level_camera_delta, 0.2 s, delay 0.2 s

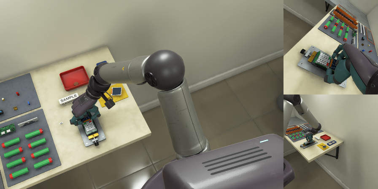R -178 1063 486, 8 99 -13, -90 2 -43, 22, tips 16 21 106, 17 73 107, 7 45 66, -10 42 59, -21 41 53. Base. Camera 1089, 3 87 50, 100 -3 0

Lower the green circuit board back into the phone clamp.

R502506502497503499485t500503499i500498500m500500499r500500500l500500500
